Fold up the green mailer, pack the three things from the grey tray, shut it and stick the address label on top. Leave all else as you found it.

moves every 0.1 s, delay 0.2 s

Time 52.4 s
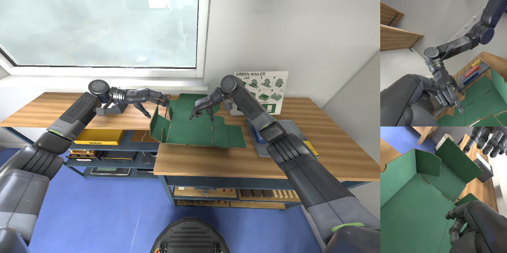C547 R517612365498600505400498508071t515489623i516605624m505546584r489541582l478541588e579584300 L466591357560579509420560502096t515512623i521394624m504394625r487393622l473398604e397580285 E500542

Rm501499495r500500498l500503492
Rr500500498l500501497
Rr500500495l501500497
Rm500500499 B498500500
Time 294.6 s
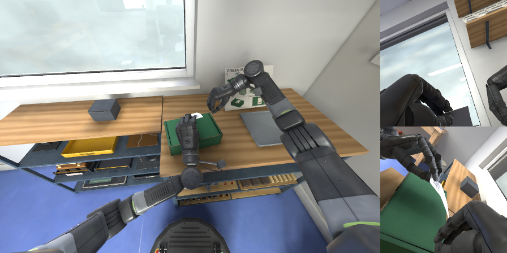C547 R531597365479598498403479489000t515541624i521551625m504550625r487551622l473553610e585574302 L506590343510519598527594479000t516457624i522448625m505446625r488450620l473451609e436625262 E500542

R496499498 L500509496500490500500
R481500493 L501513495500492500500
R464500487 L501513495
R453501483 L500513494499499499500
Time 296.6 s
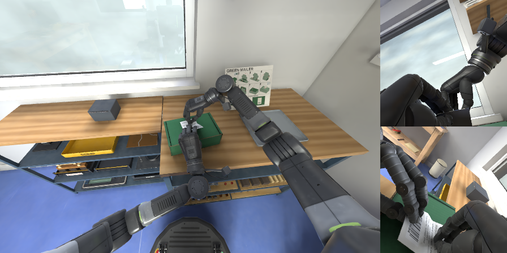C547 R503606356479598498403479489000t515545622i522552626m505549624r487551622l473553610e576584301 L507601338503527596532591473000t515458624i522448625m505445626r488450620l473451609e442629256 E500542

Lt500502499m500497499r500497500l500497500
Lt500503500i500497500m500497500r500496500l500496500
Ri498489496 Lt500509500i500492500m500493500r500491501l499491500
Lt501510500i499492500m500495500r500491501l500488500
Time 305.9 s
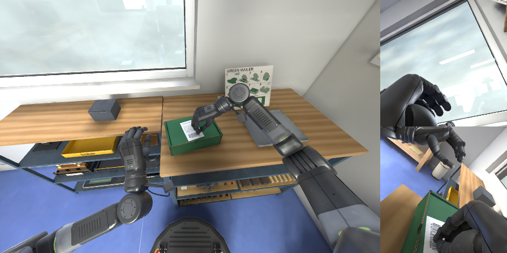C547 R512607341479598497403479489000t515546622i523552626m504549625r487551622l473553610e591590292 L462588322503528596532591473016t515468625i522437625m504437625r488437621l473435609e397616239 E500542

R500501499t501503499i498493498m499500500
R500495500t502510496i499489496m500498499
R501489500t502512495i499488495
R500489500t502512495
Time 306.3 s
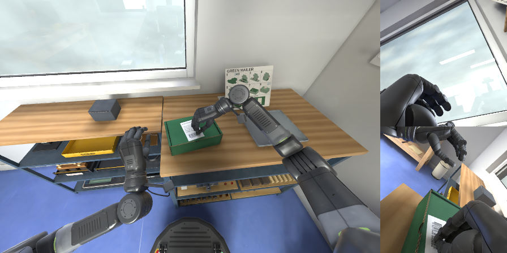C547 R512607341479598498403479489000t515545622i521552626m503549624r487551622l473553610e591590292 L462588322503528596532591473016t515468625i522437625m504437625r488437621l473435609e398616240 E500542

R500494499
hold
hold
hold
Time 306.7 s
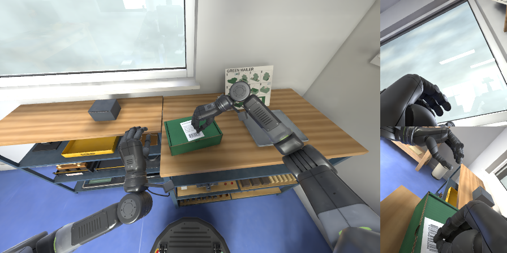C547 R512604341479598498403479489000t514546622i522551626m504549624r487551622l473553610e591589293 L462588322503528596532591473016t515468625i522437625m504437625r488437621l473435609e398616239 E500542

R507483501t502506498i498494498m500501500r500503501l499503501 Lt500506500i499495500m500495500r499495501l500495500
R515469503t501487502i499511501m499515502r500513502l497515502 Lt500511500i499489500m500490500r499489501l500489500
R528471507t501469504i502533502m499533503r499531502l499527502 Lt500516500i500485500m500486500r500489500l500486500
R538485510t501462503i501535501m498541502r500534500l500533498 Lt500518500i500483500m500485500r500485500l500484500
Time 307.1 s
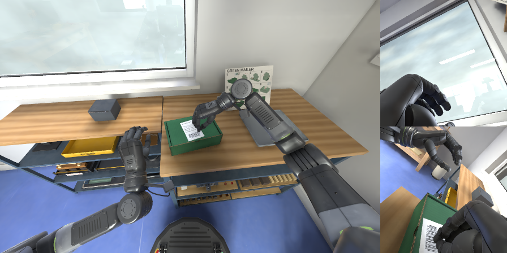C547 R515598341479598498403479489000t515545622i522553626m503552625r487555623l472557611e592586294 L462588322503528596532591473026t515473625i521433625m504433625r487432622l473430609e398616239 E500542

R545492512t499467500i499524499m501527499l500521497 Lt500518500i500482500m500484500r501486500l500485500
R546494513t500482498i498512497m502513497r501512498l502513496 Lt500513500m500486500r500485500l500489499
R546495513t500492499m502503498r501505498 Lr500490500
R545495513e515487496 Ll500497499
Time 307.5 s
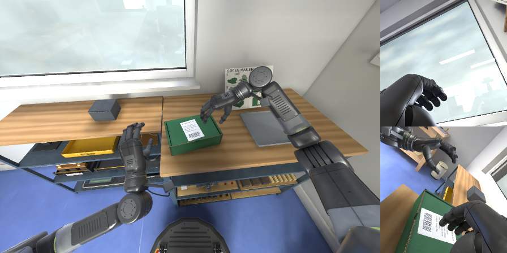C547 R532593346479598498403479489067t515505625i521586626m503590626r487588623l472586610e598582292 L462588322503528596532591473067t515494625i521412626m504414626r488415622l472410609e397616239 E500542

R545495513 L500499499
R542495511r500501500
R527496506
R511498502
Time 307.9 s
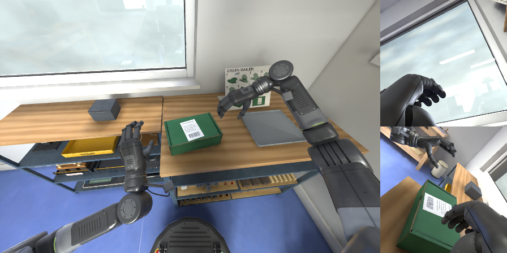C547 R550591352479598498403479489073t515503625i521590625m504591625r488591621l473589609e603577291 L462588322503528596532591473072t515497625i521410626m504410626r488409622l472408608e397616239 E500542

hold
hold
hold
hold
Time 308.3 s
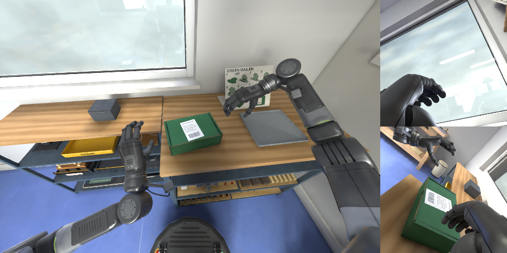C547 R553591353479598498403479489073t515503625i521590625m504591625r488591621l473589609e604576291 L462588322503528596532591473072t515497625i521410626m504410626r488409622l472407608e397616239 E500542

hold
R498498499
L499499498
hold
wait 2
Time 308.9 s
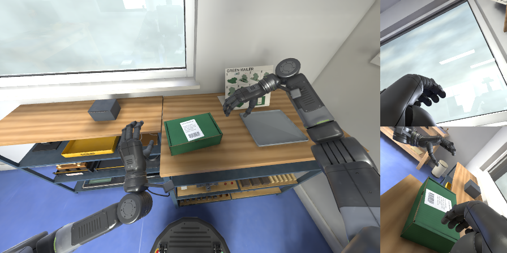C547 R553591353479598498403479489073t515503625i521590625m504591625r488591621l473589609e604576291 L462588321503528596532591473072t515497625i521410626m504410626r488409622l472407608e397616239 E500542

hold
hold
hold
hold
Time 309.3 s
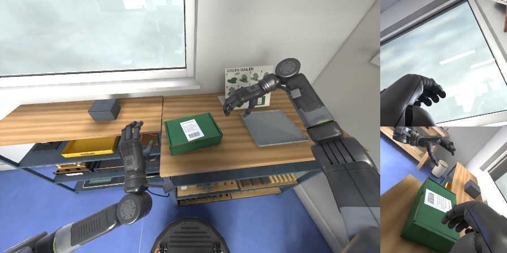C547 R553591353479598498403479489073t515503625i521590625m504591625r488591621l473589609e604576291 L462588321503528596532591473072t515497625i521410626m504410626r488409622l472407608e397616239 E500542

hold
hold
hold
hold
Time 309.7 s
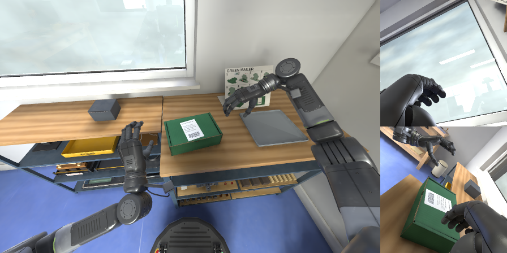C547 R553591353479598498403479489073t515503625i521590625m504591625r488591621l473589609e604576291 L462588321503528596532591473072t515497625i521410626m504410626r488409622l472407608e397616239 E500542

done
